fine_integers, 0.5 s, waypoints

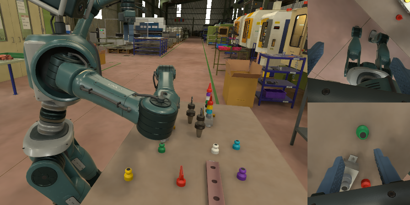R 377 -185 101, 0 0 -100, -99 -11 0, 49. L 314 159 416, 0 0 -100, 0 -100 0, 110. Base. Camera 108 -860 457, 30 89 -34, 95 -31 2
37723,-18488,10123,23386,-20910,-15,4948,31367,15940,41589,31410,-1,-1,11000,0,0,0

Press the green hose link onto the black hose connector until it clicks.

36541,-20659,6971,24054,-20140,-61,4948,31396,15941,41611,31414,-5,2,11000,3,-3,1
